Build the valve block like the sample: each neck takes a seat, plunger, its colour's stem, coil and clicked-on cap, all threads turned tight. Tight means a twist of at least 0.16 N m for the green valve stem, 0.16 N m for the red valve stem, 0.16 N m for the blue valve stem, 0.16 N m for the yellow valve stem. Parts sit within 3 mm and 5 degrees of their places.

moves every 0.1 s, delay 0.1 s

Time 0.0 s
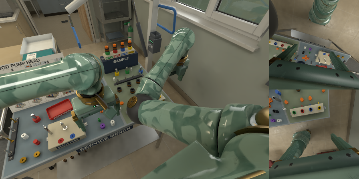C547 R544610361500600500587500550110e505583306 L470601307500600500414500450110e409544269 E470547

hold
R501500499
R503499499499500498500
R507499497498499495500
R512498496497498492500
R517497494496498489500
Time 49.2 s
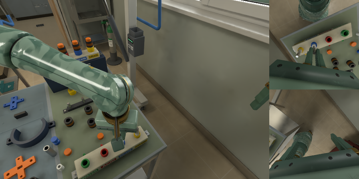C545 R599574303500600500600500491110e635537243 L488607298500600500400500509011e421525307 E505545

L500509499
L500509500
L500506500
L500502500
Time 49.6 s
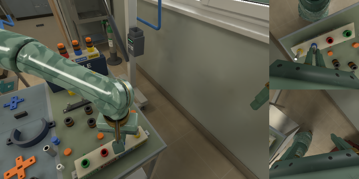C545 R599574303500600500600500491110e635537243 L488611298500600500400500509011e422527308 E505545

hold
hold
L500500500500500500514
hold
hold
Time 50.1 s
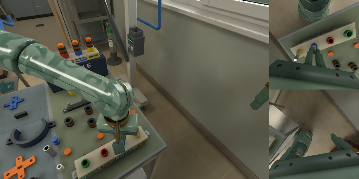C545 R599574303500600500600500491110e635537243 L488611298500600500400500509022e422528308 E505545

hold
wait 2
L499488500501497500500
L496477502502494501525
L485477514502492501500
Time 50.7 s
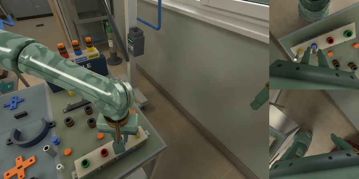C545 R599574303500600500600500491110e635537243 L488609298500600500400500508025e422526308 E505545

L472485527501492501500
L463493536501493500500
L462500537501493500500
L462503538502492501500
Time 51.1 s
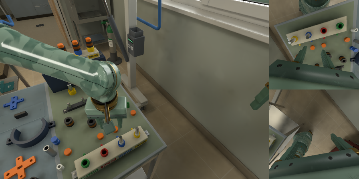C545 R599574303500600500600500492110e635537243 L477603309499600502400499497050e411521303 E505545

L462504538502492501500
L462505538502493501500
L461505537502493501500
L461504538502492501500
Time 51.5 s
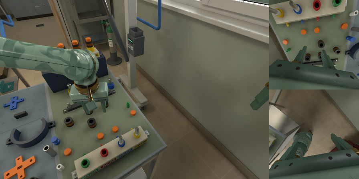C545 R599574303500600500600500491110e635537243 L461604325498600504401499485050e399525298 E505545

L462504538503492501500
L463504538503493501500
L463504538503493501500
L462504538502492501500
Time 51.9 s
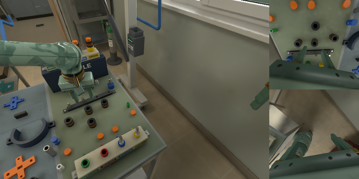C545 R599574303500600500600500491110e635537243 L444607341496600506403498474050e393529295 E505545

L462504539503492500500
L463505538503492500500
L465504537503493501500
L470503532503493501500
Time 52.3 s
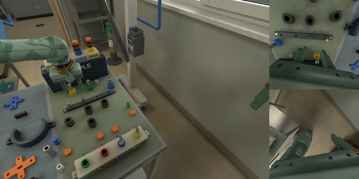C545 R599574303500600500600500491110e635537243 L427609357495600508407498463050e392533295 E505545

L475502527503493500500
L483501519503492500500
L490501512503493501500
L496500506502496501500
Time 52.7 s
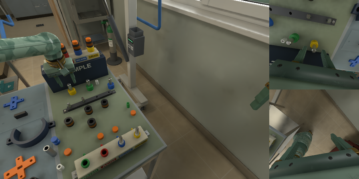C545 R599574303500600500600500491110e635537243 L415610368493599510412499453050e395536297 E505545

hold
hold
hold
hold
L501512499
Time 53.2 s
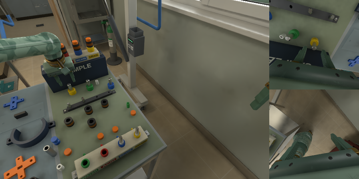C545 R599574303500600500600500491110e635537243 L414610370492599512414499450050e396537298 E505545

L500525500
L500532500
L500531500
L500524499
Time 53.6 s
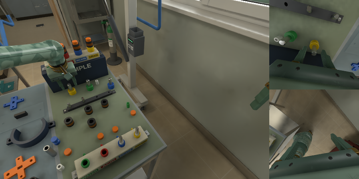C545 R599574303500600500600500492110e635537243 L414619370492599512414499450050e397541299 E505545

L501515499
L500507500
hold
hold
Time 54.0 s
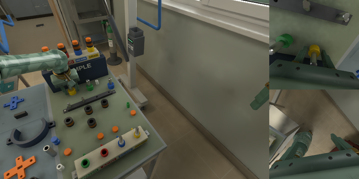C545 R599574303500600500600500492110e635537243 L414627370492599512414499450050e399546300 E505545

L500499499500500500475
hold
hold
hold
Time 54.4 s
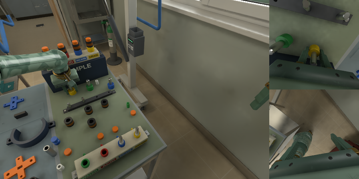C545 R599574303500600500600500491110e635537243 L414627370492599512414499450035e399546300 E505545

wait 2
L500487499
L502473498
L509461493500501499500e491475495
L518458486
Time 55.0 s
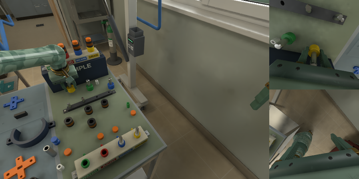C545 R599574303500600500600500491110e635537243 L415620369492599512414499450035e397543299 E505545

L528464477499502500500
L537474471499503500500
L542485468499503500500
L543492467499503500500
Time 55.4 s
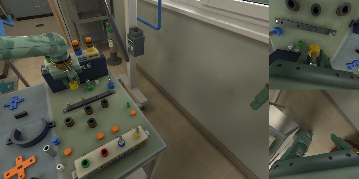C545 R599574303500600500600500491110e635537243 L428606360493599513412500453035e393532296 E505545

L544495466499503500500
L545495466499503500500
L546496466499503500500
L546496466500503500500
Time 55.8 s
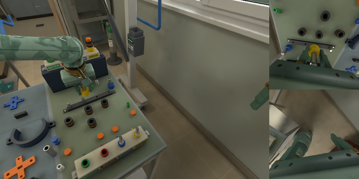C545 R599574303500600500600500491110e635537243 L447603346493599513410499457035e396528297 E505545

L544496466500503499500e520487509
L544496466499503499500
L544496466499503500500
L545496467500504500500
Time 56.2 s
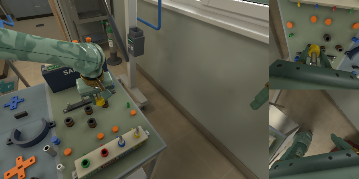C545 R599574303500600500600500491110e635537243 L467602332494599513408500461035e405522301 E505545

L544496467500504500500
L544496467
L543496468499503499500
L542498469499503499500
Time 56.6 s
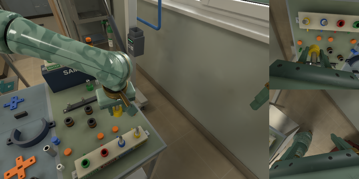C545 R599574303500600500600500491110e635537243 L486600318495599513406500465035e421518305 E505545

L537501472500503500500
L530504477500503500500
L518507486500503499500
L508509494500503499500
